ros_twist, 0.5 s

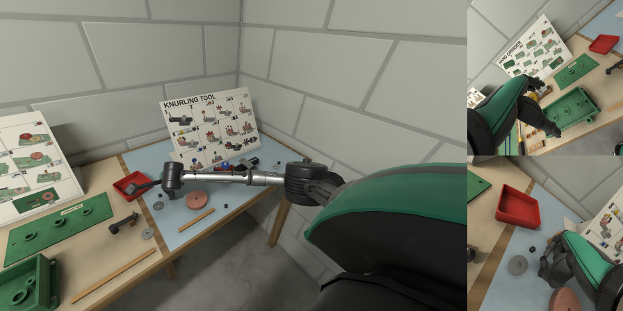R 569 -151 854, 7 -2 -100, 98 -19 7, 1, tips 17 34 107, 19 56 108, 7 45 63, -10 43 56, -22 42 51. L 439 264 1102, 0 0 -100, -100 0 0, 96, tips 15 12 123, 21 -106 124, 4 -106 125, -13 -107 122, -28 -104 102. Base. Head -38 34. Camera 102 -54 1368, 61 -51 -61, -61 -79 4

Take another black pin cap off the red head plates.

right_twist: {linear: {x: 0.000, y: 0.001, z: -0.006}, angular: {x: 0.00, y: 0.00, z: 0.00}}
right_gripper: {position: 0.006}
right_thumb: {thumb_x: -0.001, thumb_y: -0.014, thumb_z: 0.006}
right_index: {index_x: -0.002, index_y: 0.014, index_z: 0.005}
right_middle: {middle_x: 0.000, middle_y: 0.000, middle_z: 0.000}
right_ring: {ring_x: 0.000, ring_y: 0.000, ring_z: 0.000}
right_little: {little_x: 0.000, little_y: 0.000, little_z: 0.000}
left_twist: {linear: {x: 0.000, y: 0.000, z: 0.000}, angular: {x: 0.00, y: 0.00, z: 0.00}}
left_gripper: {position: 0.096}
left_thumb: {thumb_x: 0.000, thumb_y: 0.000, thumb_z: 0.000}
left_index: {index_x: 0.000, index_y: 0.000, index_z: 0.000}
left_middle: {middle_x: 0.000, middle_y: 0.000, middle_z: 0.000}
left_ring: {ring_x: 0.000, ring_y: 0.000, ring_z: 0.000}
left_little: {little_x: 0.000, little_y: 0.000, little_z: 0.000}
cmd_vel: {linear: {x: 0.000, y: 0.000}, angular: {z: 0.000}}
head: {pan: 0.00, tilt: 0.00}
